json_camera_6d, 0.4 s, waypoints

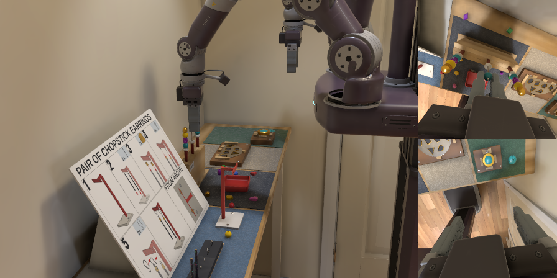R 285 -247 1700, 3 95 32, 23 -32 92, 94. L -40 -36 1419, 3 95 32, 7 -32 95, 14. Base. Camera 1389, -2 -95 -31
{"right": {"position": [0.285, -0.247, 1.700], "rotation": [-0.973, -0.047, 0.228, 0.231, -0.316, 0.920], "gripper": 0.094}, "left": {"position": [-0.040, -0.036, 1.419], "rotation": [-0.997, 0.004, 0.072, 0.067, -0.320, 0.945], "gripper": 0.014}, "base": [0.000, 0.000, 0.000]}

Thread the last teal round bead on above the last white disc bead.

{"right": {"position": [0.284, -0.247, 1.700], "rotation": [-0.973, -0.047, 0.228, 0.231, -0.316, 0.920], "gripper": 0.094}, "left": {"position": [-0.039, -0.006, 1.429], "rotation": [-0.997, 0.002, 0.072, 0.067, -0.321, 0.945], "gripper": 0.000}, "base": [0.000, 0.000, 0.000]}
